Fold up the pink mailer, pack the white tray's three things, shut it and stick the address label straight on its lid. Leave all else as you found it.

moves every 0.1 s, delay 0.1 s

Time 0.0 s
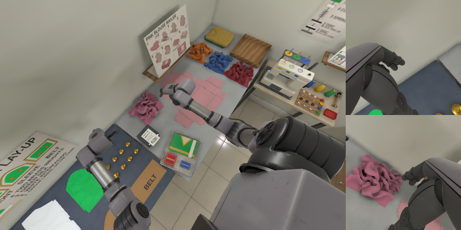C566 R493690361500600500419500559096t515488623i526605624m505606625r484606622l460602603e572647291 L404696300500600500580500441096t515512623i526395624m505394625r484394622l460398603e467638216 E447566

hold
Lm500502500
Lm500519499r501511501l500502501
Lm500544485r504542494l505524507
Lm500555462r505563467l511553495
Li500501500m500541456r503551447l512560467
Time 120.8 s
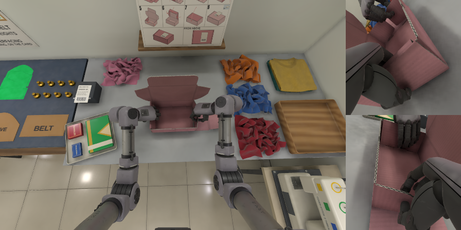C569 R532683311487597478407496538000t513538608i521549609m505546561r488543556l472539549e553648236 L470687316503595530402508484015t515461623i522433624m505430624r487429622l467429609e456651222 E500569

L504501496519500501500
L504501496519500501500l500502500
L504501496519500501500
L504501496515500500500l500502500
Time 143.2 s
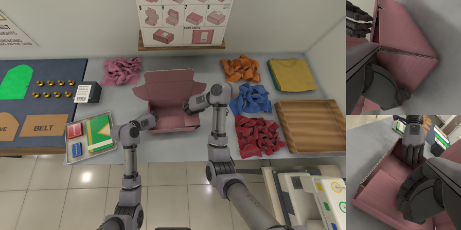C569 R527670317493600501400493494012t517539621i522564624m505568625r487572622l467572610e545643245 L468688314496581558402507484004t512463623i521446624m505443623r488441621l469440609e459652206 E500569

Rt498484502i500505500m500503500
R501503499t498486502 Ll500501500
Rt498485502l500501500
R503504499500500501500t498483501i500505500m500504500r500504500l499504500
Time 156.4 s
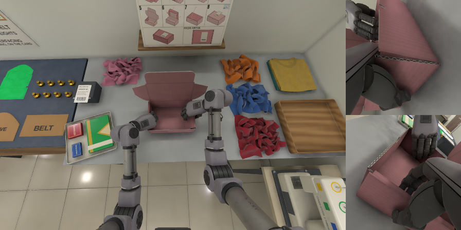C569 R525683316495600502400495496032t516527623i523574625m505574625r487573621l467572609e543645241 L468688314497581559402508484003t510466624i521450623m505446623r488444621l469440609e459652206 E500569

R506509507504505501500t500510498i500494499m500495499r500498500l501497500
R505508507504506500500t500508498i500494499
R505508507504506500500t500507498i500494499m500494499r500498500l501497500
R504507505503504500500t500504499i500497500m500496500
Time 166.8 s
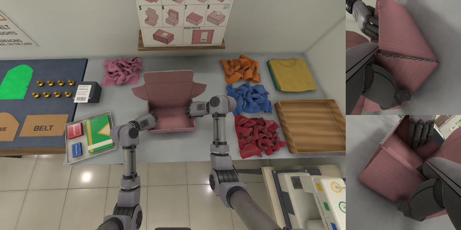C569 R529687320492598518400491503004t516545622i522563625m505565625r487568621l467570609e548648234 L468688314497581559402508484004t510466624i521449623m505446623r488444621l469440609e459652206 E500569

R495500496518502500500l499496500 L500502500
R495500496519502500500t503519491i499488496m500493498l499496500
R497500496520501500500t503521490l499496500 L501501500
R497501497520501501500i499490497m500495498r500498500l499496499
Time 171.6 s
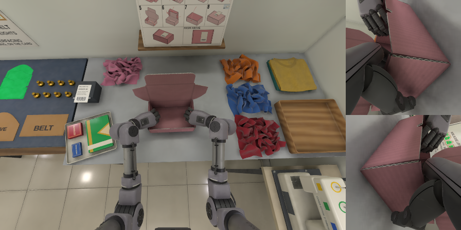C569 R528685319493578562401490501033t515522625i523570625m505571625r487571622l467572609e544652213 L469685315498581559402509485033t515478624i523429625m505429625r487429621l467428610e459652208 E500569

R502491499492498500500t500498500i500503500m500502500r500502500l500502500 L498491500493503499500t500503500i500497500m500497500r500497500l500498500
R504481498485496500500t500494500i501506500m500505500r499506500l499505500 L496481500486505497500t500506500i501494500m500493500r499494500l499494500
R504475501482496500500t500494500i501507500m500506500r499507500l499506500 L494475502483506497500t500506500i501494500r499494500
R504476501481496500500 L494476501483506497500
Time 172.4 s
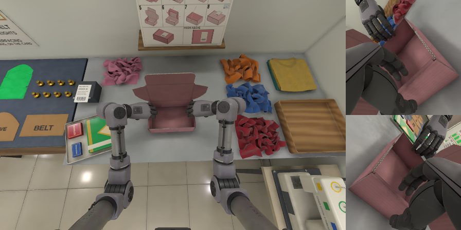C569 R531670316488597521401489495046t515516625i523578625m505578625r486578622l465578609e551648235 L466670313510597522401511496046t515484624i523423625m505422625r486422621l465422610e446650230 E500569

R510490498483498499500 L489489499483504500500
R512498497487501498500 L488497498486501502500
R508506498492501498500 L492506498491500502500
R503511499496499498500 L497512499
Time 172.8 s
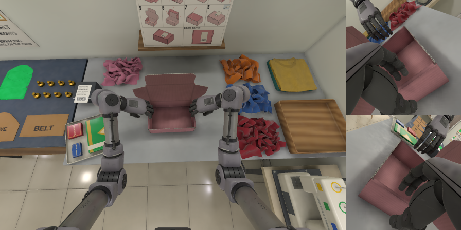C569 R535669315490599502401490497046t515516625i523578625m505578625r486578622l465578609e555645242 L461669312509600502400509497046t515484624i523423625m505422625r486422621l465422610e441647238 E500569

R500510500 L500511500
R500507501499499499500 L500507500
R501507501 L500506500
R501509500m500501502 L500508500
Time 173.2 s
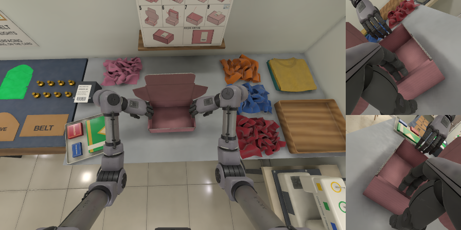C569 R535671315491600500401491495046t515516625i523578625m505577623r486578622l465578609e554645243 L462671312510600502401510497046t515484624i523422625m505423625r486422621l465422610e441647238 E500569

R501511499 L499509499i500500501
R501512499 L499510499
R501512499m500502504
R501510499m500501504 L498501499i500503500
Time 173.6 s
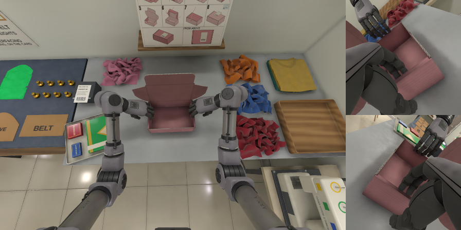C569 R534671315489599501401489494046t515516625i523578625m505577622r486578622l465578609e554645243 L462674312510600501401510497048t515484624i523420626m505420626r486421621l465422610e442647237 E500569

R501503499500502498500m500501505 L498492499
R501494498m500502505 L498484499i500504499r500502501
R501487498501502500500m500502504 L498478499m500503500
R499483499502502502500m500500501 L498479499501499499500r500501500
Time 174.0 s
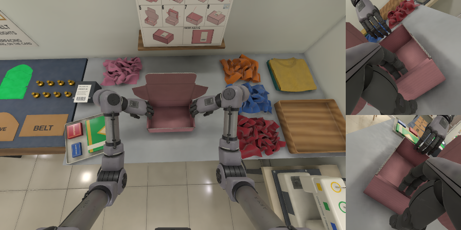C569 R535668315489599501401489496047t515516625i523578625m505579628r486578622l465578609e555645242 L461668312509600502400509497046t515484624i523424625m505422626r486422622l465422610e442647238 E500569

R500488500m500499498 L500487500i500499500
R500496500500501500500 Lm500500499
Rm500499498
R500500500 Lm500499500
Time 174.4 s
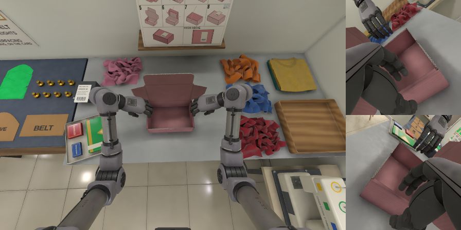C569 R535665315488599503401488498047t515516625i523578625m505578625r486578622l465578609e556645242 L461665312510599502401510496046t515484624i523423625m505422625r486422622l465422610e441647239 E500569

hold
hold
R501500500
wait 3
R518493489500505503500 L485503484500503500500t500504500i500496500m500497500r500496500l499496500
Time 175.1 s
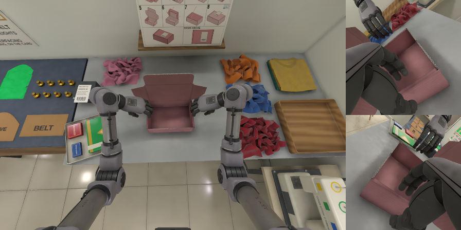C569 R535665315488599503401488498046t515516625i523578625m505578625r486578622l465578609e556645242 L461665312510599502401510496046t515484624i523423625m505422625r486422622l465422610e441646239 E500569

R536486478500510506500 L470506469500507500500t500507500i501493500m500493500r499493500l499495500
R544485469500511507500 L464509459500508501500t500510500i501490500m500490500r499490500l498491500
R543485470500511507500 L465509460500508501500t500511500i501489500m500489500r499489500l498491499
R542483473500511507500 L464507464500508501500t500512500i501489500m500489500r499489500l498491498
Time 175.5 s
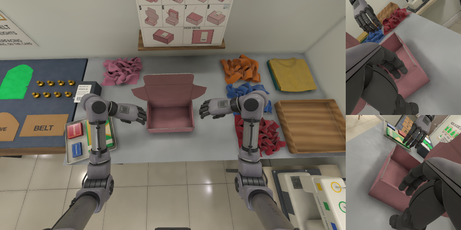C569 R549660306481598505402481510046t515516625i523578625m505578625r486578622l465578609e586645227 L450667299509600502401509505063t515492624i524414625m505414626r486414622l464413610e421648226 E500569

R542483473500511507500 L464507464499508501500i501492500m500492500r499492500l499494498
R537485474500510507500 L469507466499508500500l499496498
R533487477500508506500 L472507470499507500500
R526489483500507505500 L473506473500506501500
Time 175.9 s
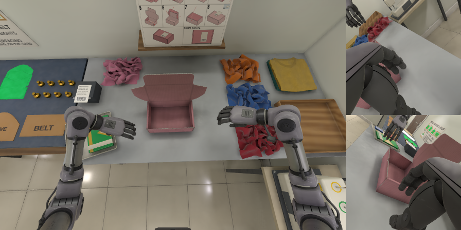C569 R565653295474596509407473525046t515516625i523578625m505578625r486578622l465578609e623621209 L436670284509600501402508517082t515502624i525405625m505404626r485404622l462407608e399640212 E500569

R515494491 L469506469500506501500
L466507465500507501500
L461508462500508501500
L463507463500508500500
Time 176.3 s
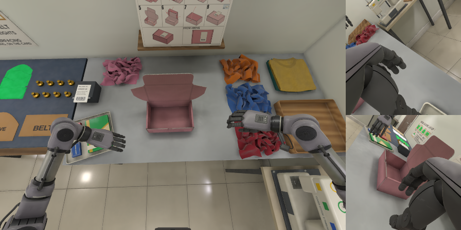C569 R570651292471595510409469529046t515516625i523578625m505578625r486578622l465578609e632607206 L422673270507600500404507526083t515502624i525404625m505404626r485404622l463409608e378622200 E500569

L465507462500508500500
L465507463499508501500
L463507463498509501500
L463507464497509499500e480420531
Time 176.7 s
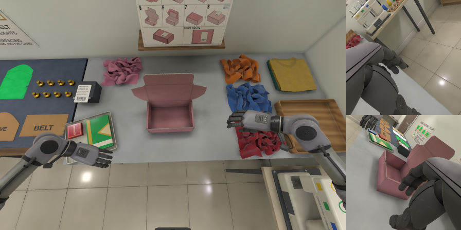C569 R570651292471595510409469529046t515516625i523578625m505578625r486578622l465578609e632607206 L407676254506600499408506538083t515502624i525404625m505404626r485404622l463409608e360588200 E500569

L463507465494510498500
L463507465491511497500
L463507463490511496500
L469506468492509496500
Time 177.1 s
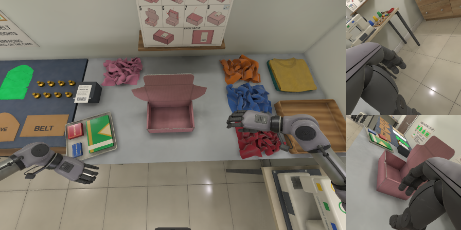C569 R570651292471595510409469529046t515516625i523578625m505578625r486578622l465578609e632608206 L392680239509599489414513550083t515502624i525404625m505404626r485404622l463409608e358576207 E500569

L481503481
L494501493498502499500
hold
hold
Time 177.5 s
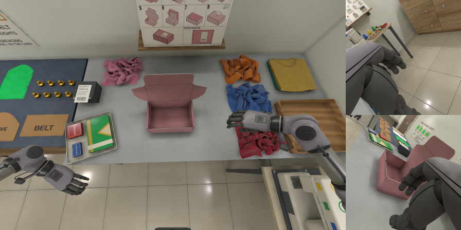C569 R570651292471595510409469529046t515516625i523578625m505578625r486578622l465578609e632608206 L385681232512598483418519555083t515502624i525404625m505404626r485404622l463409608e358578205 E500569

hold
hold
hold
L500499500
hold
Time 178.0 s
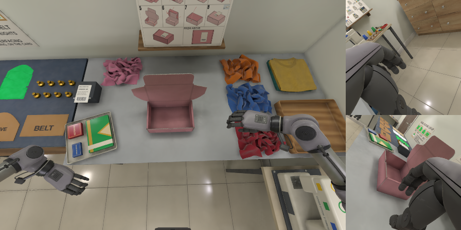C569 R570651292471595510409469529046t515516625i523578625m505578625r486578622l465578609e632608206 L385681232511598483418519555083t515502624i525404625m505404626r485404622l463409608e358577205 E500569

hold
hold
hold
R500497500 L500497500e500498500
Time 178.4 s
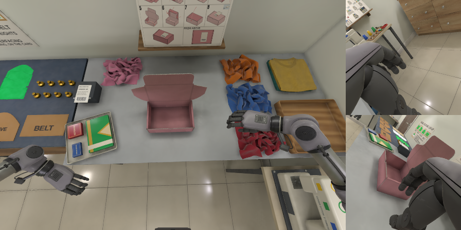C569 R570651292471595510409469529046t515516625i523578625m505578625r486578622l465578609e632608206 L385681232511598483418519555083t515502624i525404625m505404626r485404622l463409608e358577206 E500569

R500490500e501489500 L500491500e500491500
R500482500e501481500 L500482500e500480503
R500476500e502475501 L500476500e499466513
R500473500e503472501 L499473500e500452528
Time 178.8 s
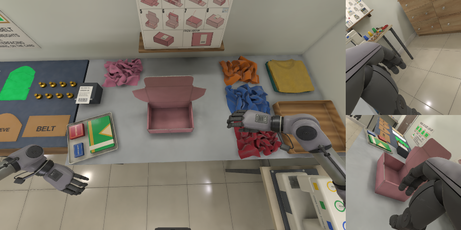C569 R570650292471595510409470529046t515516625i523578625m505578625r486578622l465578609e632606206 L385680232511598483419519555083t515502624i525404625m505404626r485404622l463409608e358574208 E500569

R500476501e502475501 L499475500e501460522
R500478501e501478500 L500477500e501472509
R500480499e500480500 L501479499e500483495
R500480499e499480499 L500480500e499488488
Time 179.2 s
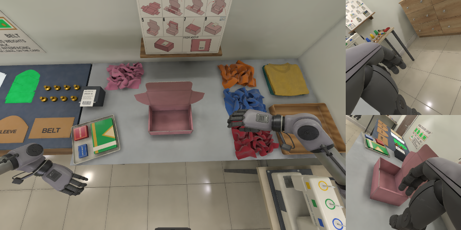C569 R570649292471595510409469529046t515516625i523578625m505578625r486578622l465578609e633605206 L385679232511598483418519555083t515502624i525404625m505404626r485404622l463409608e358570213 E500569

R500485500e496487498 L500485500e500507470
Re496494499 Le501511474
hold
hold
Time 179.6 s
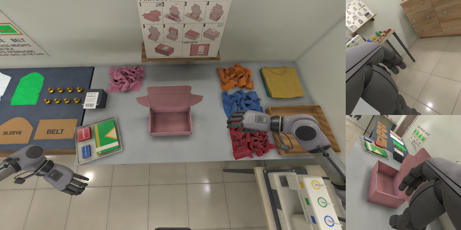C569 R570651291471595510409469529046t515516625i523578625m505578625r486578622l465578609e632608206 L385681232511598483418519555083t515502624i525404625m505404626r485404622l463409608e358578205 E500569

hold
hold
hold
B497503494
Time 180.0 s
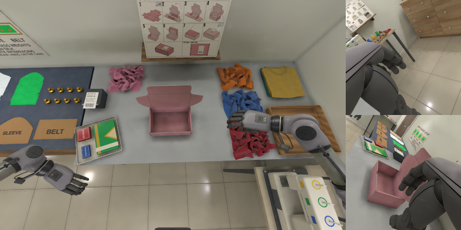C569 R570651292471595510409469529046t515516625i523578625m505578625r486578622l465578609e632608206 L385681232511598483418519555083t515502624i525404625m505404626r485404622l463409608e358577205 E500569

B493508484
B487515471
L499499499 B482522460
B477528448
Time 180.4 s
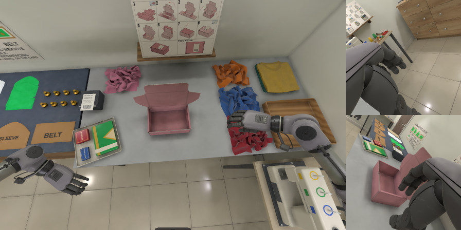C569 R570651292471595510409469529046t515516625i523578625m505578625r486578622l465578609e632608206 L385681232511598483418519555083t515502624i525404625m505404626r485404622l463409608e358577206 E500569

B474533439
B471537432
B469541426
B468542424
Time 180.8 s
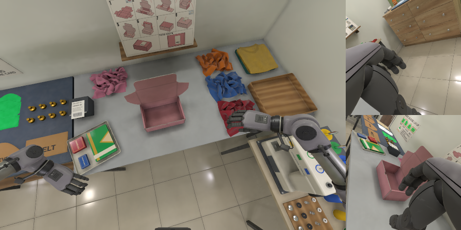C569 R570651292471595510409469529046t515516625i523578625m505578625r486578622l465578609e632607206 L385681232511598483419519555083t515502624i525404625m505404626r485404622l463409608e358577206 E500569

B467542422
B468542423
B468542424
B471538430
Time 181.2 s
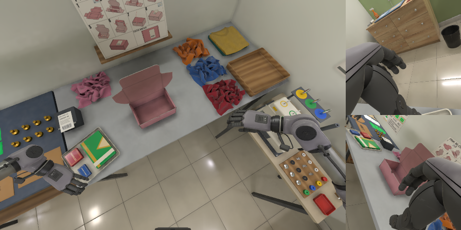C569 R570651292471595510409469529046t515516625i523578625m505578625r486578622l465578609e632607206 L385681232511598482419519555083t515502624i525404625m505404626r485404622l463409608e358577206 E500569

B474533438
R502499502500500500500 B477529444
B481524456
B486517468
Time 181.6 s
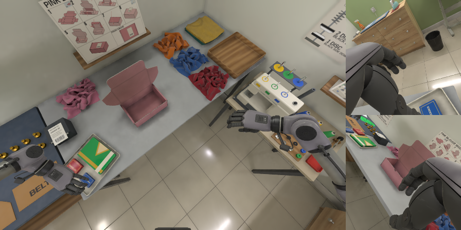C569 R570651291471595510409469529046t515516625i523578625m505578625r486578622l465578609e632607206 L385681231511598482418519555083t515502624i525404625m505404626r485404622l463409608e358577206 E500569

B491511479
B496504492
hold
hold
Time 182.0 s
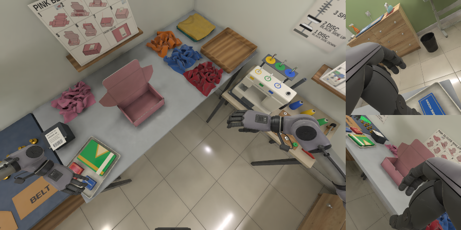C569 R570651292471595510409469529046t515516625i523578625m505578625r486578622l465578609e632607206 L385681232511598483418519555083t515502624i525404625m505404626r485404622l463409608e358577206 E500569

hold
hold
L499514497504498502500
L497528494508496505500
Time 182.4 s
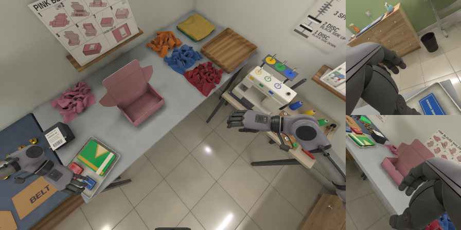C569 R570651292471595510409469529046t515516625i523578625m505578625r486578622l465578609e632607206 L385683231510598485418517554083t515502624i525404625m505404626r485404622l463409608e358578204 E500569

L498533493510494506500
L497533495509495505500
L497533497506497503500
L500532498
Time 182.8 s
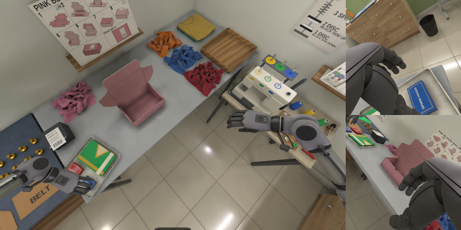C569 R570651292471595510409469529046t515516625i523578625m505578625r486578622l465578609e632607206 L383697229504600497413505550083t515502624i525404625m505404626r485404622l463409608e362591192 E500569

L501520500
L500507501
hold
hold
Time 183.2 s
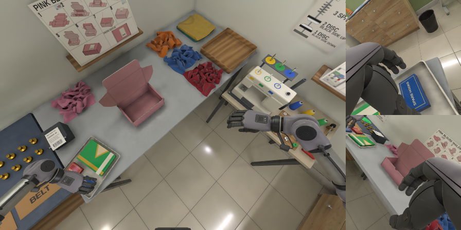C569 R570651292471595510409469529046t515516625i523578625m505578625r486578622l465578609e632607206 L383702229504600498413505550083t515502624i525404625m505404626r485404622l463409608e367601187 E500569

L501508500500501500500
L501515501500502500500
L502515501
L501511501
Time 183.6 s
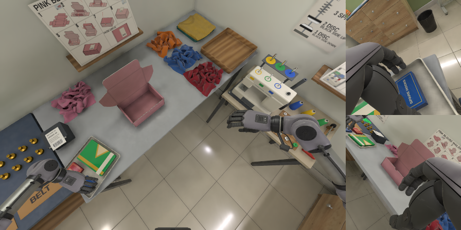C569 R570651292471595510409469529046t515516625i523578625m505578625r486578622l465578609e632607206 L384707230504600497414505551083t515502624i525404625m505404626r485404622l463409608e371609185 E500569

L499509501
L500509500
hold
Lt500499500
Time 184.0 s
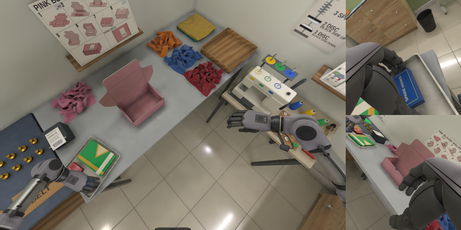C569 R570651292471595510409469529046t515516625i523578625m505578625r486578622l465578609e632607206 L383710230504600498414504551083t515502624i525404625m505404626r485404622l463409608e374613185 E500569

Lt500496500i500504500m500503500r500503500l501504501
Lt500493500i499508500m500507500r501507500l501505501
L501502499t500489500i499510500m500510500r501510500
Lt500487500i499506500m500511500r501511500l500501499
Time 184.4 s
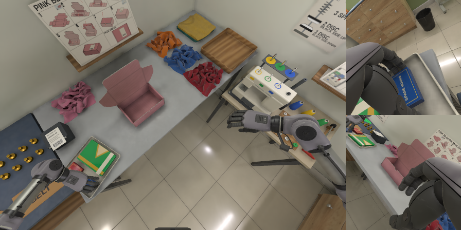C569 R570651292471595510409469529046t515516625i523578625m505578625r486578622l465578609e632607206 L383710230503600498414504551074t515500624i524412625m505411626r485411622l464417611e374613184 E500569

Lt500493501i499505500m500505500r500505500l500499499
Lt500497501i500501500m500501500r500504500l500499498
Lt501488500i500504500m500501499r500501500l500501498
Lt501478500i499508500m500504499r500502500
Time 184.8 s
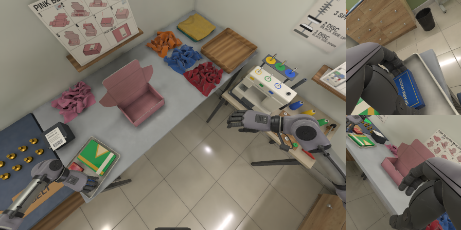C569 R570651292471595510409469529046t515516625i523578625m505578625r486578622l465578609e632607206 L383710230503600498414503551068t515498624i524416625m505415625r486416622l465419610e374613184 E500569

Lt502472498i499512499m500506499r500503500
Lt501473498r500504500
Li499512499m500507499l500501500
Lt501473498i499512499
Lm500507499
hold
L503503498
hold
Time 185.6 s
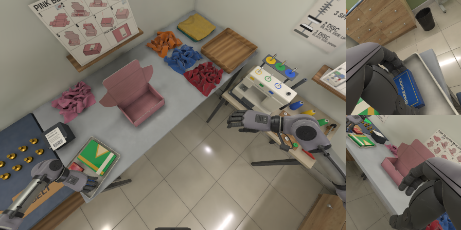C569 R570651292471595510409469529046t515516625i523578625m505578625r486578622l465578609e632607206 L383710230503600498414503551064t514496624i524417625m505416625r486416622l465421609e374613184 E500569

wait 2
L503500498
L503498498
L501495499
L499491501
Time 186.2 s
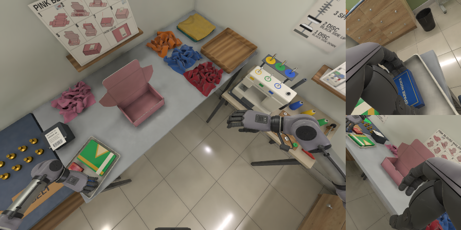C569 R570651292471595510409469529046t515516625i523578625m505578625r486578622l465578609e632607206 L384709229504600498414504551064t514495624i524417625m505416625r486416622l465421609e373612184 E500569

L499481501
L500471500
L500467503
L503469508500499500500
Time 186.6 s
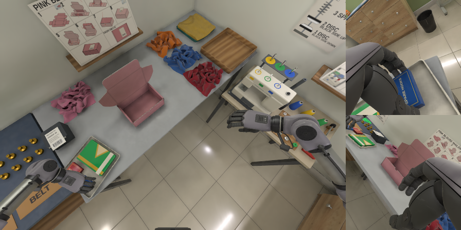C569 R570651292471595510409469529046t515516625i523578625m505578625r486578622l465578609e632607206 L384700230503600498414504551064t514495624i524417625m505416625r486416622l465421609e363594190 E500569

L510477516500492499500
L516485525500485499500t503474498
L518491531500482499500
L520493535500481499500
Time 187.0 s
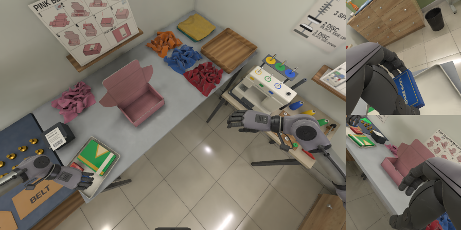C569 R570651292471595510409469529046t515516625i523578625m505578625r486578622l465578609e632607206 L388691238504600498408504538064t515495624i524417625m505416625r486416622l465421609e360584198 E500569

L521495536500481500500
L521496537500480500500
L521496537501481500500
L520495537501481500500
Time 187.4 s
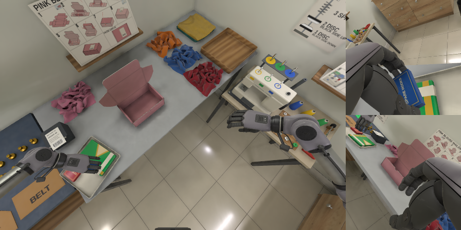C569 R570651292471595510409469529046t515516625i523578625m505578625r486578622l465578609e632607206 L397689253504600499401504510064t515495624i524417625m505416625r486416622l465421609e363597195 E500569

L520495537501481500500
L520496536501481500500
L521496537501481500500
L521495537501481500500
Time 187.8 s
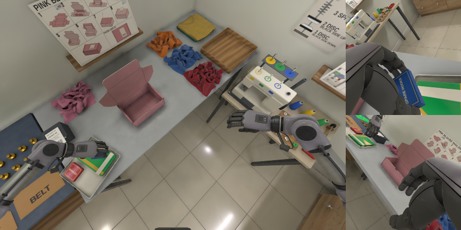C569 R570651292471595510409469529046t515516625i523578625m505578625r486578622l465578609e632607206 L406687269504600500402504482064t515495624i524417625m505416625r486416622l465421609e371612194 E500569

L521495537501481500500
L521495537501481500500
L521496536500481500500
L520496536500481500500t501474497r500504499
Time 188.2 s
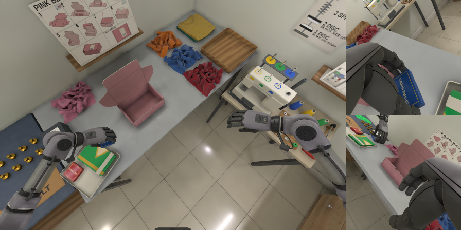C569 R570651292471595510409469529046t515516625i523578625m505578625r486578622l465578609e632607206 L414685285504600502410505456064t515495624i524417625m505416625r486416622l465421609e384629197 E500569

L521496537501480501500
L523497537501482501500
L527499536500489500500
L531501538
